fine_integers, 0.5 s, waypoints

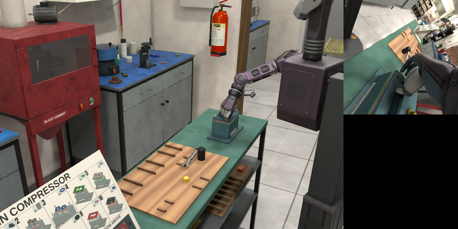R 462 -109 110, 17 5 -98, -31 95 -1, 9, tips 14 24 90, 15 55 92, 5 36 62, -9 33 55, -18 32 50. Base. Camera -451 1106 775, 67 -63 -39, -68 -73 0
46165,-10867,11024,-4635,29252,292,853,1392,2419,9016,1453,5459,9176,543,3604,6190,-850,3341,5525,-1794,3243,5001,0,0,0

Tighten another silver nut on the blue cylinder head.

46198,-10896,11002,-4617,29251,281,0,1559,3926,8352,1742,3840,8405,543,3606,5993,-850,3341,5325,-1694,3243,4801,-5,12,-3
